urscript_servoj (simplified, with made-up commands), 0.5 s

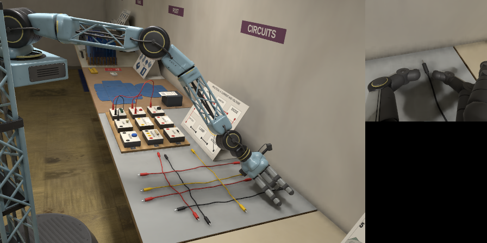R joints 49 87 -15 56 -17 -16 112, 635 -860 27, 44 -65 -62, -75 -65 14, 25, tips 0 -25 158, 30 124 157, 0 23 160, -30 125 157. Torso joints 707. Base. Camera -431 -1201 712, 72 58 -39, 65 -75 8
servoj([0.8549, 1.5225, -0.2629, 0.9802, -0.2991, -0.2739, 1.9468])
rq_move(213)
set_thumb([0.000, -0.025, 0.158])
set_index([0.030, 0.124, 0.157])
set_middle([0.000, 0.023, 0.160])
set_ring([-0.030, 0.125, 0.157])
set_torso([0.707])
set_base([0.000, 0.000, 0.0000])

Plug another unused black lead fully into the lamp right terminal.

servoj([0.8609, 1.6148, -0.2716, 0.8167, -0.2644, -0.1954, 1.9456])
rq_move(212)
set_index([0.030, 0.125, 0.157])
set_base([0.000, 0.000, 0.0001])
